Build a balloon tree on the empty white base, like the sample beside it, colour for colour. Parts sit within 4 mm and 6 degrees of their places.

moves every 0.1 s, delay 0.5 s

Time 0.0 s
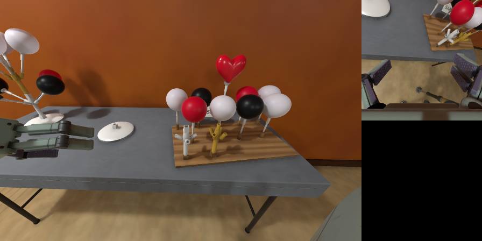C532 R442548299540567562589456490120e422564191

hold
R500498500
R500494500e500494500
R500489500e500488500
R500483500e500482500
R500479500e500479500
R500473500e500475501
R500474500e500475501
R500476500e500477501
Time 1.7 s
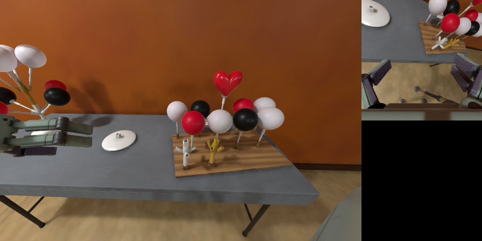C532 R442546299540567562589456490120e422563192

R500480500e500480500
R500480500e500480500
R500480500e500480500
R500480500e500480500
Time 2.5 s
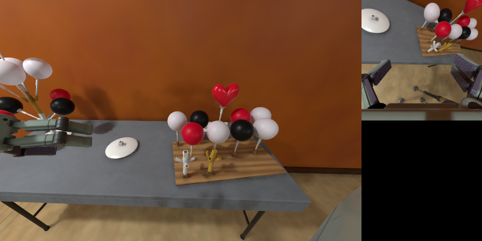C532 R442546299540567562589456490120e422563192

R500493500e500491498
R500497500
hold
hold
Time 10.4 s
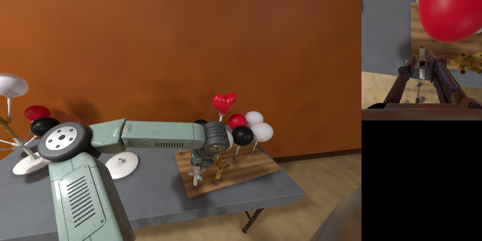C532 R520610340489592538596500528020e437552304

hold
R500491500
R500482500
R498474500
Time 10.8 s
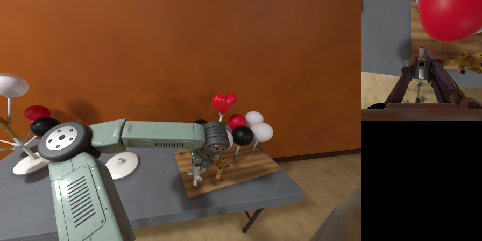C532 R520610340489592538596499528018e437552304

R495472501e497494494
R486472504
R475475507
R463478510500501500500
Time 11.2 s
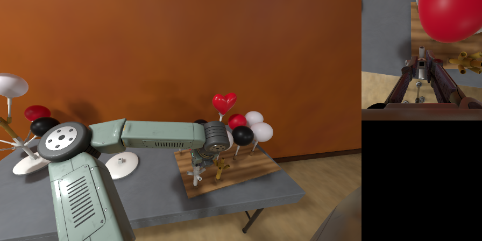C532 R520607340490592538596499528018e437550304

R455482513
R451486514
R452490513
R458493511500500501500
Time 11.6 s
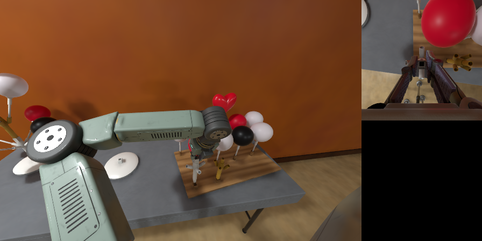C532 R516596341489592538596499528018e433549298

R465495510
R475497507
R483498505
R491499503
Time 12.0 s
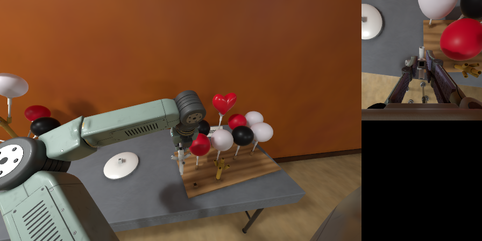C532 R497589346491592538596499527018e421554286

R497500501
hold
hold
R492500503e497507499
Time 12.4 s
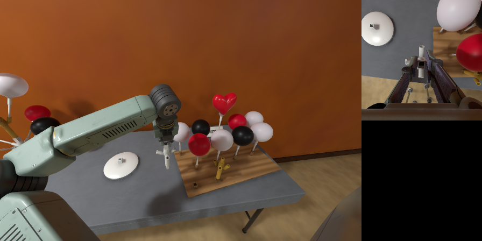C532 R484587349490592538596500527018e416557279

R483501506e494511495
R473502510500501500500e491511488
R465502513e490512485
R457502515500501500500
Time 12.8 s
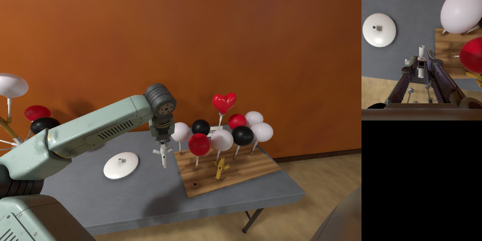C532 R482587350490592538596500527018e416557279

R453502517
R451503518500501500500
R450503519501502501500
R451503518501502501500
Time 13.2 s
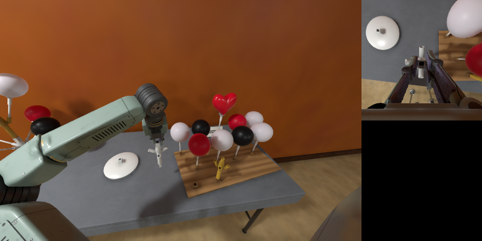C532 R472587354490592538597500526018e413562275

R450502518
R451503518500502500500
R451503518
R451503517500502500500
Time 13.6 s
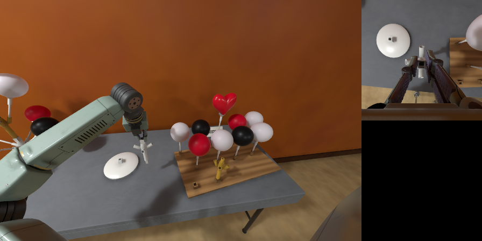C532 R451589361491592538597499524018e409567268

R454504516501502501500
R460505515501502501500
R468505513
R477506510
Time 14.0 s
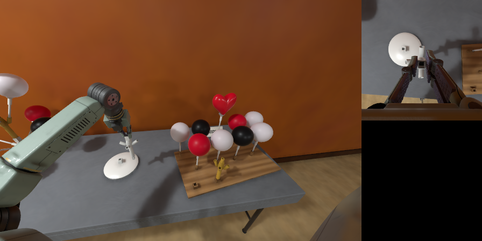C532 R430590368493592538598499521018e408570266

R485508506
R493511503500501500500
R498512501500501500500
R500508500
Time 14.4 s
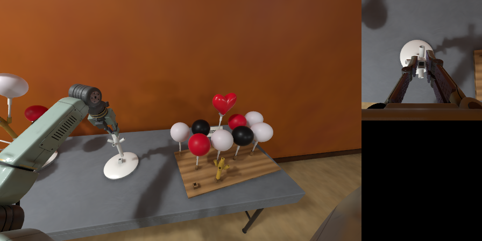C532 R413592374493592539598499518018e409572268

hold
hold
hold
R500502499
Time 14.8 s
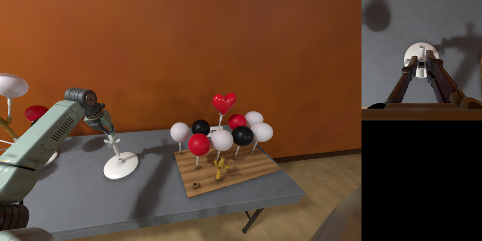C532 R408597376493592539598500517018e408574268

R500504498500499500500
R500505498
R500505499e499507498
R500506500
R500506500
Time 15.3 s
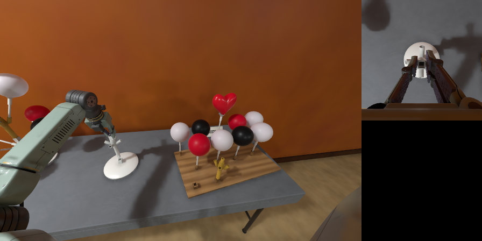C532 R408598376493592539598500518018e408574268

R500507500
R500500500
hold
hold
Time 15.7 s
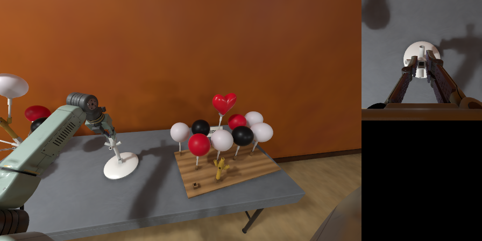C532 R408600375493592539598500518018e408577267

R500500500
hold
hold
R500497500
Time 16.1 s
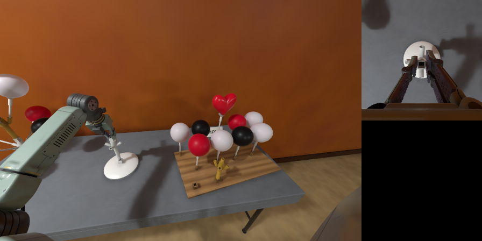C532 R408600375493592539598500518018e408577267

R500494500
hold
R500498500
hold
hold
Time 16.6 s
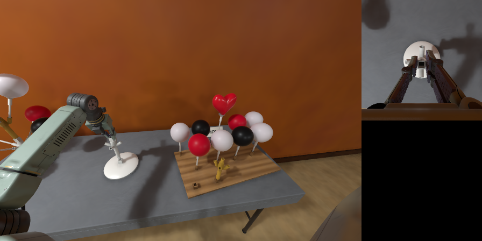C532 R408600375493592539598500518018e408577267

R500500500
R500502501498500499500
R501505501497500498500
R501506501
R500506500
R500505500
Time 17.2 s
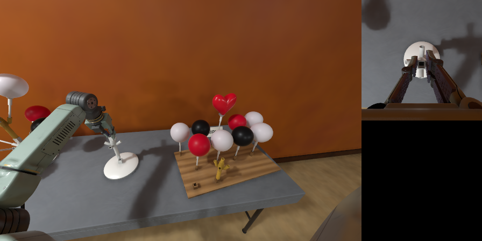C532 R408598375493592539598500518018e408576268

R500506500
R500506500
R500506500
R500506500
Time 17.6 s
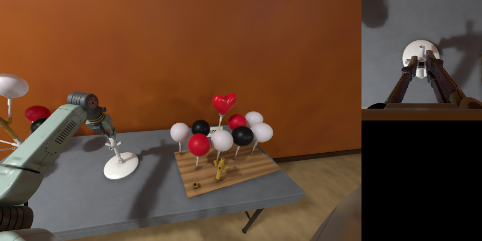C532 R409601375495593536598498518018e408576269

R500506500
R500506500
R500506500
R500505500
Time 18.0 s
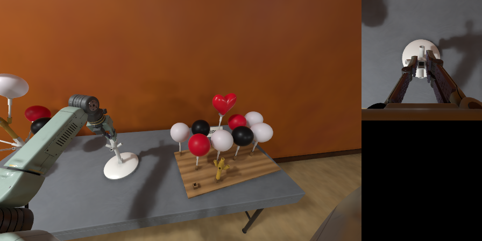C532 R409603375495593536598498519018e408578268

R499505500
R499506500
R500506500
R500500500
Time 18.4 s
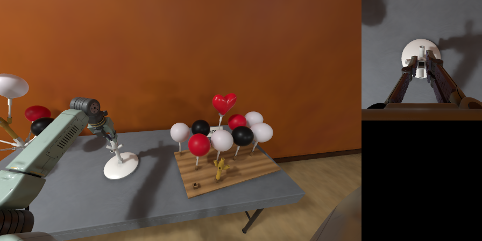C532 R409606375495593536598498518018e408579268

hold
hold
hold
hold
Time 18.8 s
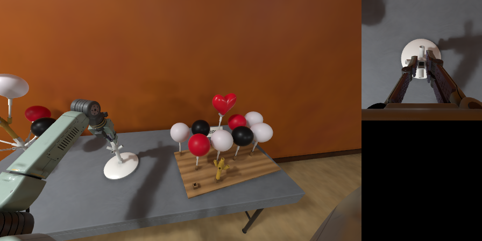C532 R408607375495593537598499518018e408580268

hold
R500500500500500500524
hold
hold
hold
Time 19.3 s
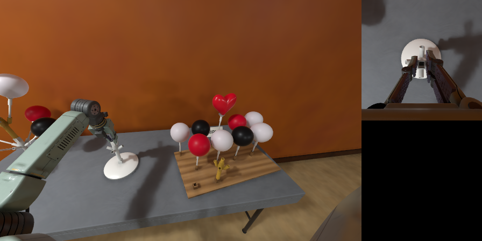C532 R409607375495593536598498518018e408580268

hold
hold
hold
hold
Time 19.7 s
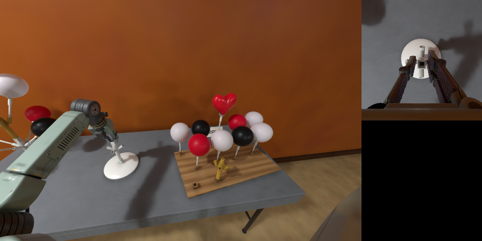C532 R409607375495593536598498518034e408580268

R500492497
R501484494
R501476491
R502474490
R507477490500499501500
R514480490501498501500
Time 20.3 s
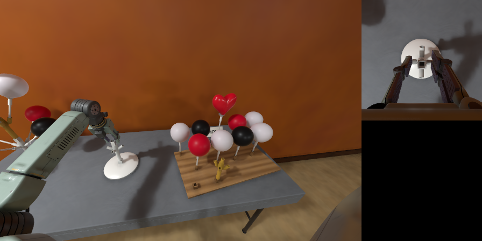C532 R409607375495593536598498518042e408579267

R524481488501498501500
R534481486500499502500
R543482485499500503500
R549484485498501502500
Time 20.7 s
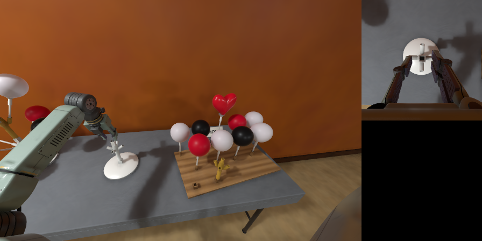C532 R409597371494593537598498519042e408574265

R551487486498502502500
R552489486498502502500
R552491486498502501500e508474506
R553493487498502501500e510472508
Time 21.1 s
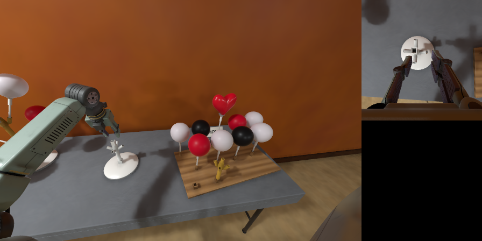C532 R421589366491592537598501521042e408568263

R553495487498501501500
R554497488498501500500
R553498489
R553500489499501500500
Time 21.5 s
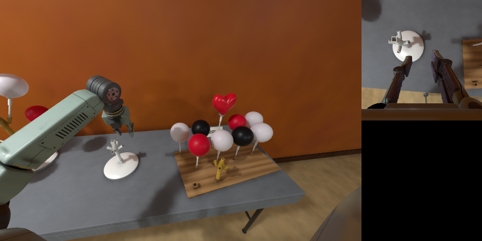C532 R443583360488593536598505519042e410560266

R555501489e518487527
R554503490e519493531
R555504491500499499500e522492532
R553505491e524488529
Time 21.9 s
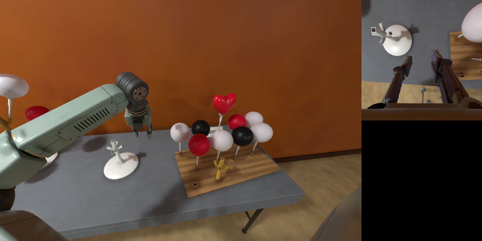C532 R465581355487593534598507517042e415552272

R554506491501499499500e528485528
R553507491501499499500e530489529
R554509492501498498500e533495533
R555510492501498498500e537497534
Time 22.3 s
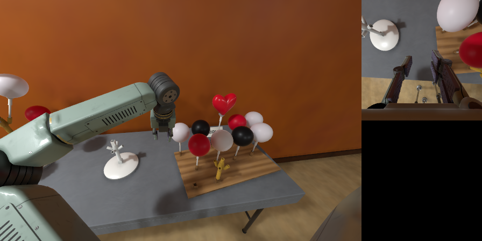C532 R488582351487593533598508517042e423547285

R553511493502497498500e539506538
R552511493502497498500e541506535
R551513494502497498500e542501528
R547513495503497498500
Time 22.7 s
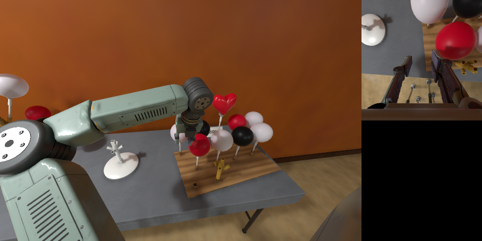C532 R511584347487593534598507519042e437542298

R542512496503497498500
R534511497502498498500e531506516
R524509499502498498500e522517517
R515508500e515516513
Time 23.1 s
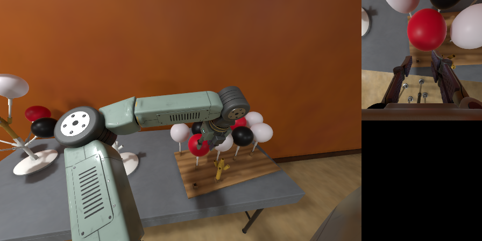C532 R533590344487593536597504524042e454542312

R508505501
hold
R500500500
hold
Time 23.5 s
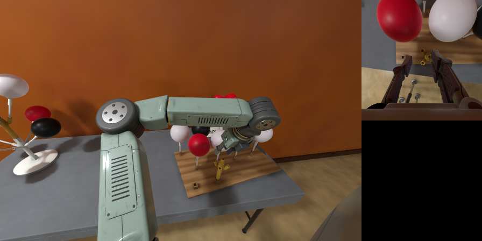C532 R550594343488591539596501528042e468544319

R499501500
R499506502
R498512505
R497517507
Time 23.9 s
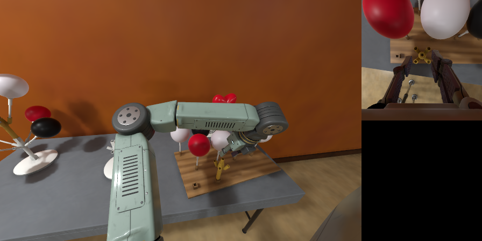C532 R553596343488591539596500529042e470546321

R497520508500500499490
R497521508
R498519508
R498516507
